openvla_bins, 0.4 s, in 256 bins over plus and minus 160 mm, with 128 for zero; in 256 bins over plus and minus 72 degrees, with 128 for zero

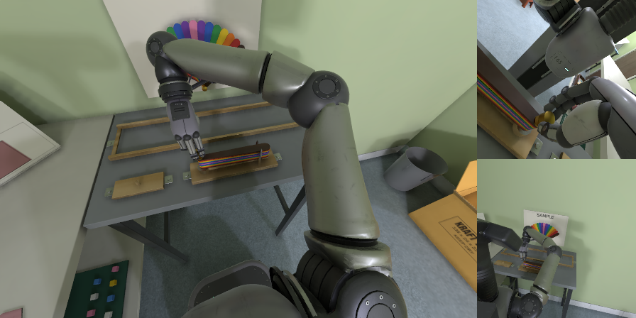R -95 -20 399, 5 67 74, 24 71 -66, 12, tips 13 26 104, 20 51 105, 6 51 105, -8 36 47. Base. Camera 389, 0 -61 -79

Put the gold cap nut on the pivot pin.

128 130 131 128 128 128 0 128 128 128 128 128 128 128 128 128 128 128 128 128 128 128
